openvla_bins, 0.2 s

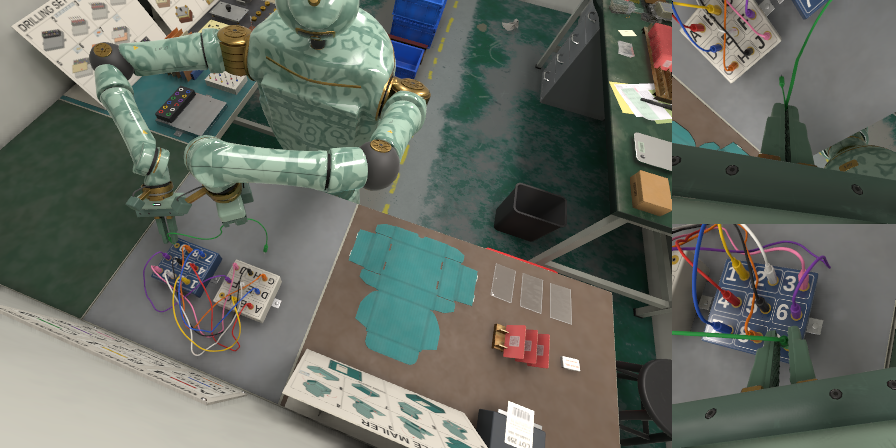R -446 38 829, -1 90 43, -99 3 -10, 11. L -222 -13 707, -6 45 89, -32 -86 41, 2. Base. Camera 875, 6 -45 -89

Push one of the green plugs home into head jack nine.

128 131 133 128 128 128 0 128 128 128 128 128 128 0 128 128 128
